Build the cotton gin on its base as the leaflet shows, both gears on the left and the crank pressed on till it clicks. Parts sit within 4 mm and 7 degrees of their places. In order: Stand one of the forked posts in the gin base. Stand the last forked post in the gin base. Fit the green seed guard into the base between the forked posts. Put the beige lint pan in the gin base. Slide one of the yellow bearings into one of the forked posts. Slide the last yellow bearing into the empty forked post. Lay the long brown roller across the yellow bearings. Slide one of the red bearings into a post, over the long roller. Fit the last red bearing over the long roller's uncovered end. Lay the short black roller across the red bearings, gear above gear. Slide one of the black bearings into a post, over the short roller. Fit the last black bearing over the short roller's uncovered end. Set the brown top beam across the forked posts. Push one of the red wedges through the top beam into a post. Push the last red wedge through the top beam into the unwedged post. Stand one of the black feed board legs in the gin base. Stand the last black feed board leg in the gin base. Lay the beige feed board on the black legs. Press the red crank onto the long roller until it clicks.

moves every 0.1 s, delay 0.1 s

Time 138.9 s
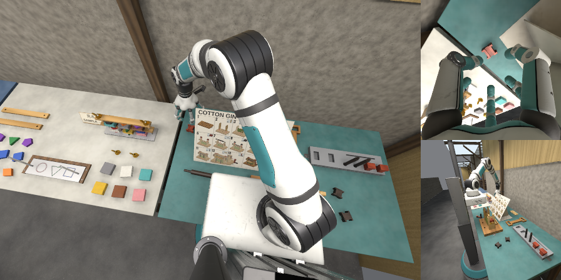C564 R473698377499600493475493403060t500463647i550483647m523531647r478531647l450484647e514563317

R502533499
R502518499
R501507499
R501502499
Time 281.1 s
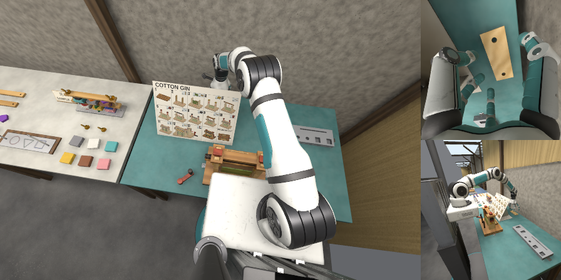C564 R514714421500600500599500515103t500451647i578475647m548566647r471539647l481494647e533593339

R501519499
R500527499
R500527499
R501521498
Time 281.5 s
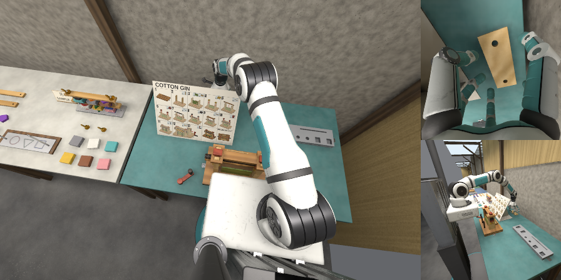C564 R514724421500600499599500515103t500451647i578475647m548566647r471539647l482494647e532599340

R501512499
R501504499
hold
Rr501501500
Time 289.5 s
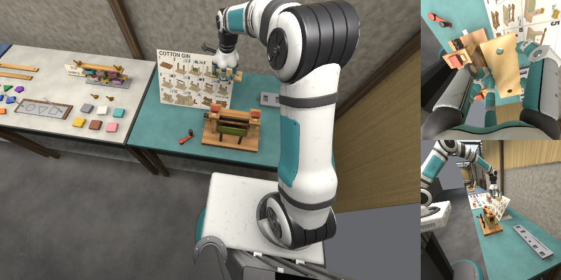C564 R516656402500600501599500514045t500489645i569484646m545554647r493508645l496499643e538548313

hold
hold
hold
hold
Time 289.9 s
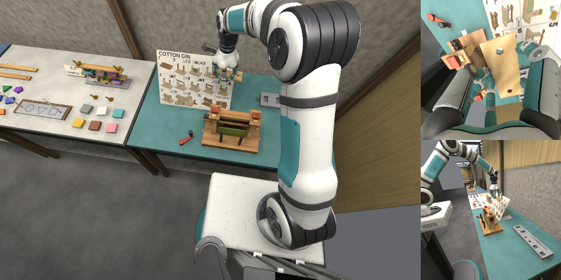C564 R516656401500600500599500514045t500489645i569484646m545554647r493508645l496499643e538548312

hold
R502495489
R504491476
R506494459
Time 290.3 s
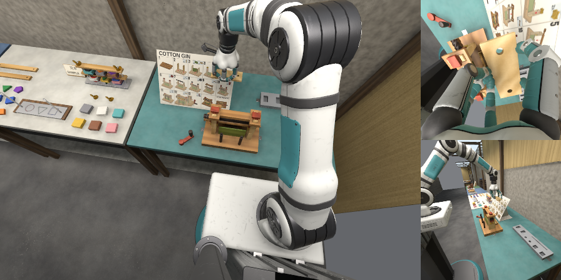C564 R516656399500600500599500514045t500489645i569484646m545554647r493508645l496499643e538547310

R507501444
R507507438501501500500
R507513438
R508520440
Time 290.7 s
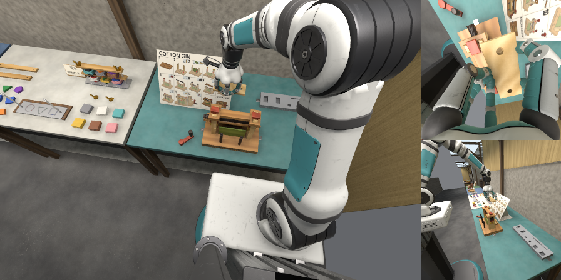C564 R519656378500600502599500514045t500489645i569484646m545554647r493508645l496499643e541537295

R508526443
R507533447
R506540453500501500500
R505547465
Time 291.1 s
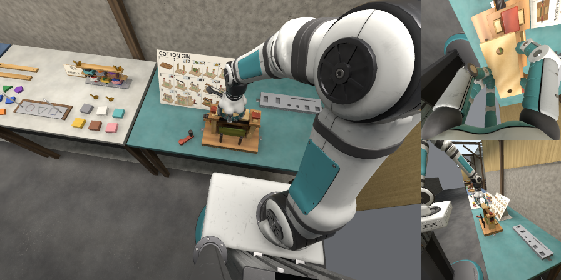C564 R521668353500600502599500514045t500489645i569484646m545554647r493508645l496499643e543532284

R504550477
R503545492
R503536503
R503523508
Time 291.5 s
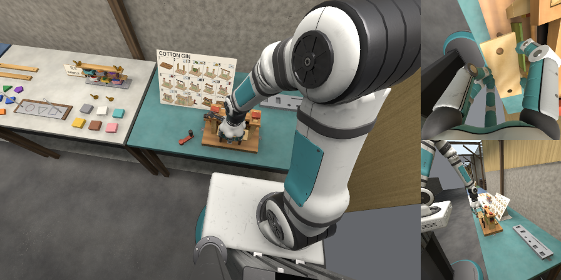C564 R523689343500600502599499513045t500489645i569484646m545554647r493508645l496499643e538537295

R503511509
R502503506
R501500502
hold
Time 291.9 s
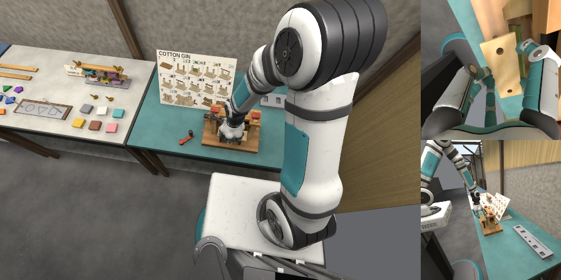C564 R524696346500600502599500513045t500489645i569484646m545554647r493508645l496499643e537542303

hold
hold
R500503501501498499500
R500506501
R500506500500499500500
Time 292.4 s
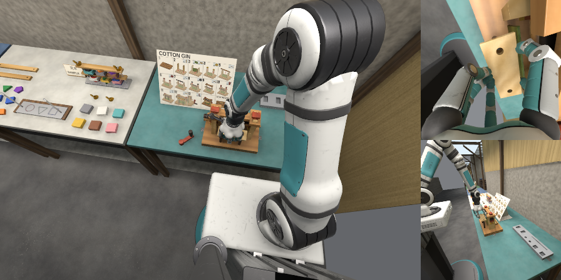C564 R524697347501600502599499514045t500489645i569484646m545554647r493508645l496499643e536542304

R501505499
R501507499
R501508499
R501505499
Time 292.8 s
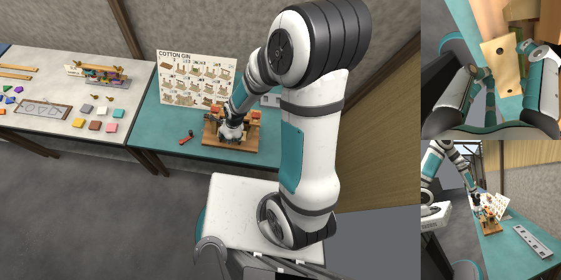C564 R524700347501600502599499515045t500489645i569484646m545554647r493508645l496499643e536544307

hold
hold
Rt500492499i505498500m503504500r497505500l494499501
Ri506498500m504505500
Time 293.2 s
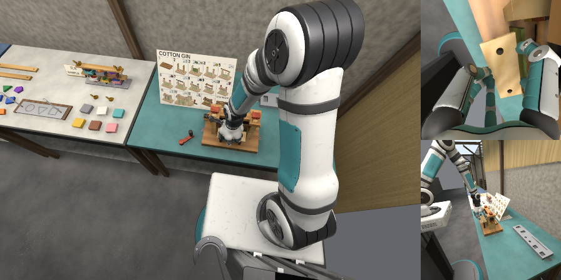C564 R524702347501600502599499515046t500489645i569484646m545554647r493508645l496498643e535545308

Rt500492499i506498500m504505500r497505500l494499501
Rt500492498i505498500m503506500r497505500l493498502
Rt500492498i504499500m502504500r498506500l493498502
Rt500489500i504499500m502504500r499506499l492498502
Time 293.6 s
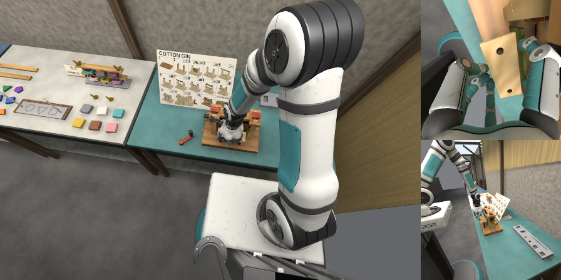C564 R524702347501600502599499515062t500479643i576482647m550561647r489514645l489497644e535545308

Rt500484503i504499500m502503500r498506499l492498502
Rt500483503i503499500m502502500r497505499
Rr496504499
Rt500494501r494507501
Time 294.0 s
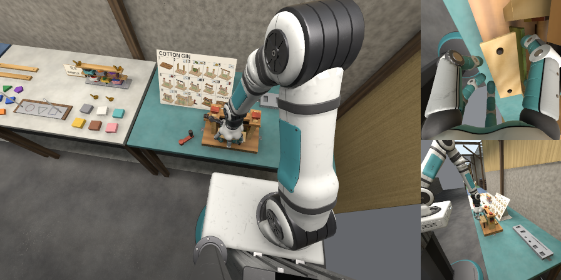C564 R524702347501600502599499515081t500461645i580481647m552564647r486520643l481494646e535545308

Rt500496501i500497500m498502500r493508503
Rt500496501i499495500r493509503
R500498499i499495500m497503499r493509502
R500491498i500496500r494508501
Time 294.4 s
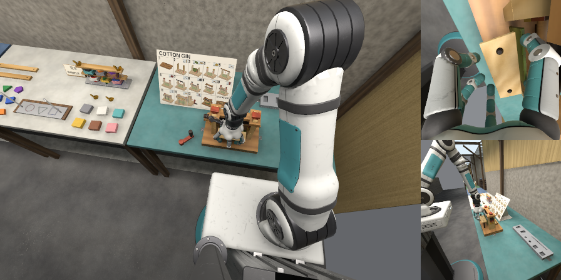C564 R524702347501600502599499515093t500455646i580477647m551566647r479529646l480494647e535545308

R500485494t500499500r494508501
R499483484m500501500
R497486476
R497490478
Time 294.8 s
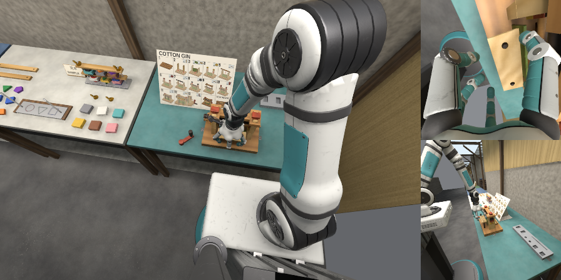C564 R523696343501600503599499515101t500454646i580475647m550568647r473537647l480494647e536541302

R499494485
R500497492
hold
R501499499
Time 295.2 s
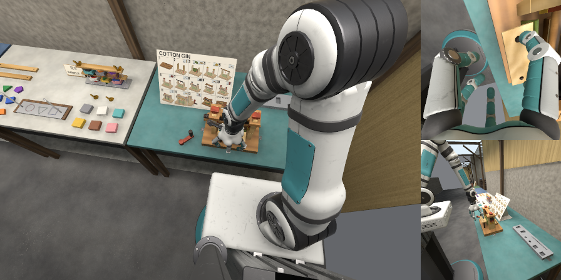C564 R522694337501600502599499515102t500454646i580474647m550568647r472537647l480494647e536538297

hold
R500498499t500501500i498500500m499499500r501498500l495498500
R494492497501500500500t500505500i495501500m497496500r504496500
R484486495501500499500t500508500i492502500m495493500r506493500
R465489492502502497500t500510500i491503500m494492500r507491500
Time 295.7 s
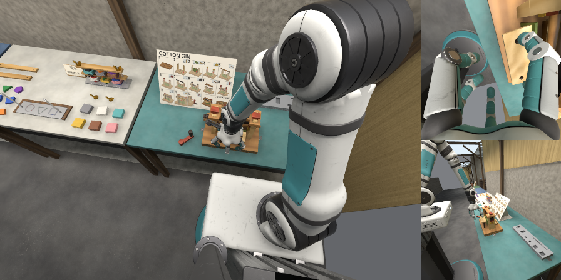C564 R520692337501600503599498515096t500456646i577475647m548565647r474535647l477493646e536537295

R447496492503503495500t500511500i490503500m494492500r507490500
R438504496504503495500t500511500i489503500m493491500r507490500
R438510503504504495500t500510500i489504500m493491500r503495500
R441515511504504495500t500504500i489504500m493491500r503495500
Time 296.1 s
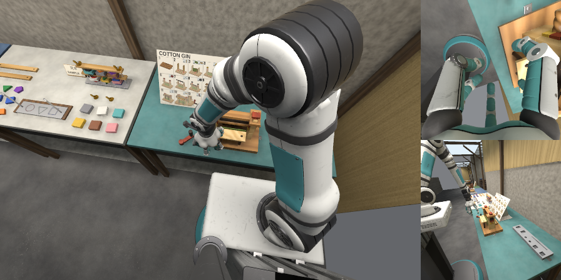C564 R496691335509599508599490511070t500470646i564479647m540555647r482524647l476492647e525539292

R444519518504504496500t500503500i489504500m493491500
R448523525504504496500i489504500m493491500
R453526529504504496500i489504500m493490500
R463528528504503497500i489504500m493490500
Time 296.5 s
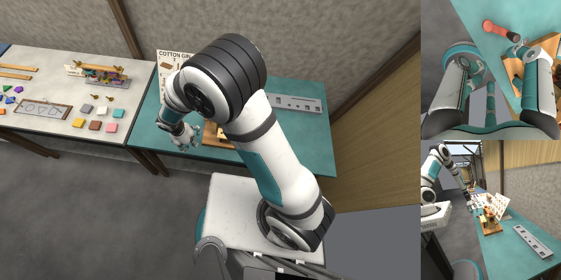C564 R472701345518598513598481503055t500474646i552483647m532544647r484521647l476492647e506552298

R473527524503502498500i488503500m493490500
R485521515i488503500m493490500
R494514507i488504500m493490500
R499506502i489504500m493490500
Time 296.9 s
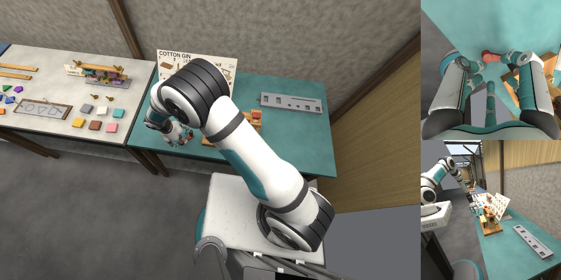C564 R462712354522596515598478500046t500474646i538487647m524533647r485521647l476492647e495568304

R501501500i489504500m493490500
Rt500503499i497501498m498497498r502497498l503501498
R501500499501500500500t500508496i491503495m495493495r507490494l511503494
Rt500499500i497501500m498498500r500501500l499500500
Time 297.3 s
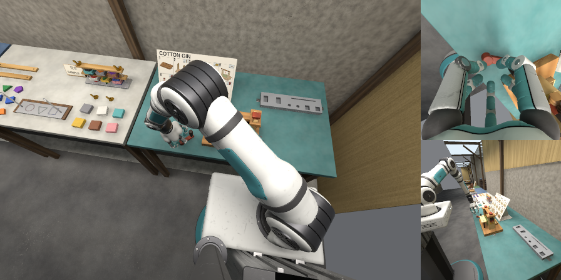C564 R461713354521596515598478500036t500475646i528491646m517524646r485520646l477493646e494570305

Rt500500501i498501500m498498500r501499500l501500500
Rt500503499i493502498m495493498r503496498l505502498
Rt500498501i500500501m500499501r498503501l496499502
hold
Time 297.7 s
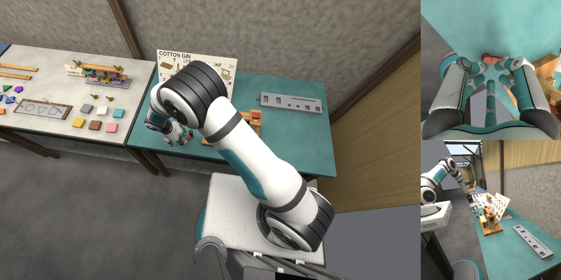C564 R461713354521596516598478500026t500479645i522493644m513519644r489515644l482494644e494570305

Rt500495502
hold
hold
R501507501
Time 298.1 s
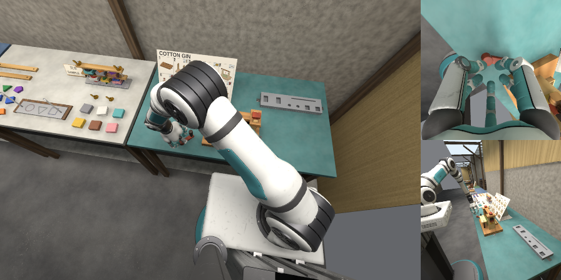C564 R461713354521596516598478500035t500474647i525492646m515520646r485520646l476492647e494570305

R502516503
R502525503500499501500
R501528501
R501522499500500500500
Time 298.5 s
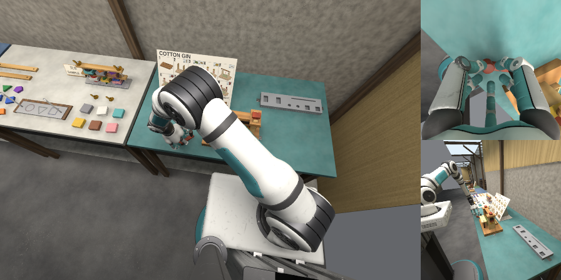C564 R462722356521597516598479501035t500474647i525492646m515521646r485520646l475492647e492575308

R501513498
R501506499
hold
hold
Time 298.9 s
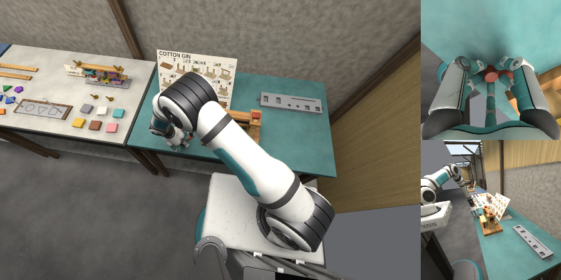C564 R461727356521596516598478501035t500474647i525492646m515521646r485520646l475492647e490580310

Rt500501500i499500500l501500500
Rt500505500i496501500m498497501r502497501l505501500
Rt500508500i493502500m496494501r504494501l508502500
Rt500510500i490503500m494491501r506491500l510503500
Rt500500499i495502500m494491500r504495500l503501500
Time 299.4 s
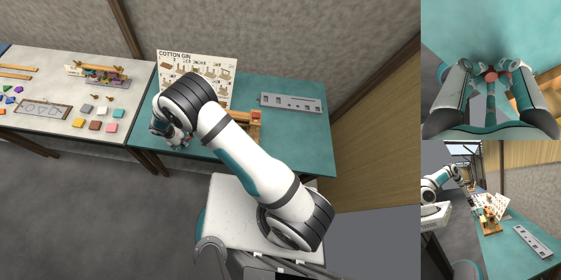C564 R461726356521596516598478501029t500479647i521493647m514521647r487517647l479493647e490580309

Rt500499499i499500500m496493499r501499499l500500499
Ri500500499m495491498
Rt500515494i483506491m489483490r511484490l520507490
Rt500527486i468511478m480471477r521472477l535512477
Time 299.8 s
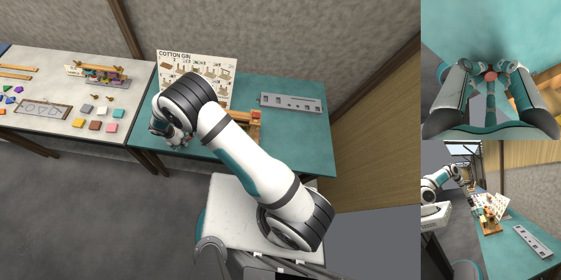C564 R461726356522596517597478501028t500478647i519493647m513519649r488517647l479493648e490580309

Rt500534477i459514464m473462461r526464463l544515462
Rm476466465r525463462l542514463
Rt500531478i459511464m476466466
Ri459510464m477466467l540514464
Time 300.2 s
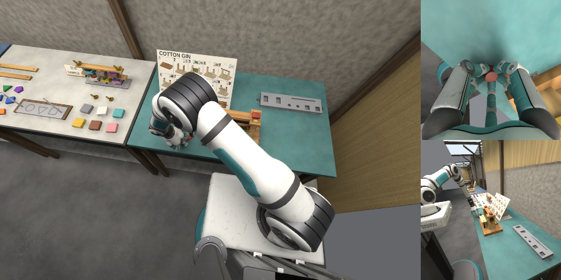C564 R461726356521596517598478501021t500482646i518496646m511516646r490516647l483494647e490580309

hold
hold
R502495499
R502486499r523462462
R501474499
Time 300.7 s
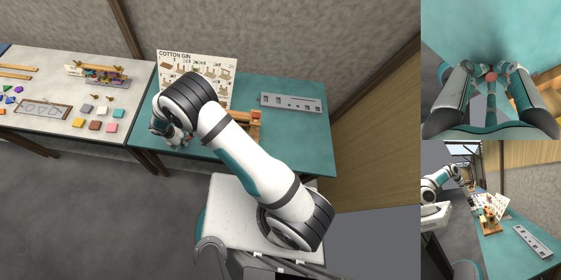C564 R461726356521596516598478501021t500482646i518496646m511516646r491516647l483494647e491580309

R501468499
R501474499i458510463m477467468l540515464
R501483499
R501492499
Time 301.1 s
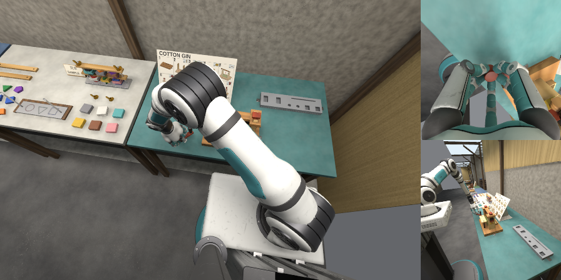C564 R461715356521597516598479501021t500482646i518496646m511516646r490516647l483494647e494571306

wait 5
Ri458509463m477468469r522462462
hold
hold
R501490499
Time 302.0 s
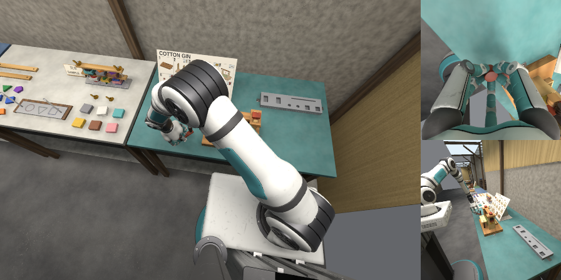C564 R462713356521596516598479501021t500482646i518495646m510516646r490515647l483494647e494570306

R501478499m478468470l541516463
R503462498500500501500
R508449496500501503500
R513443495501502505500
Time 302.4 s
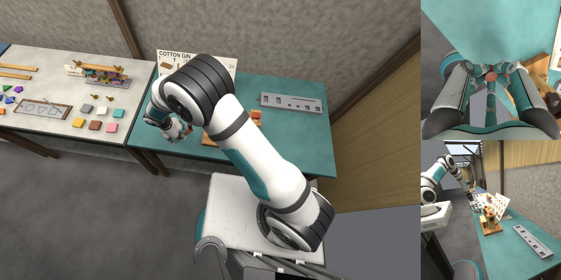C564 R462704355520597516598479501021t500482646i518495646m511516646r490515647l483494647e498563303

R518444493501503506500
R524446490500504509500i458508463m478468471r522461462
R529448488500505511500
R533452486501506512500
